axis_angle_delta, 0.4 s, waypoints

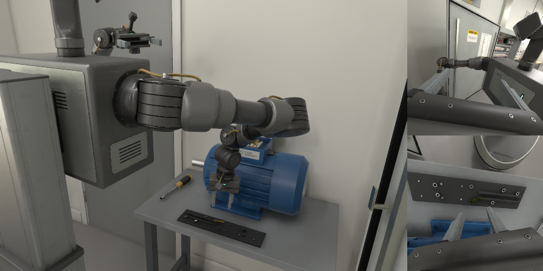R 449 -227 92, 5 10 -99, -43 90 7, 51. L 370 61 673, -46 -89 -7, -88 46 -6, 110. Base. Camera -394 -632 701, 81 47 -33, 51 -86 2

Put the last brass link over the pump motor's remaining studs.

right position: -0.2 0.6 -6.8; rotation: 0.25 0.90 0.36 7.1
left position: 0.0 0.0 0.0
base: 0.0 0.0 0.0
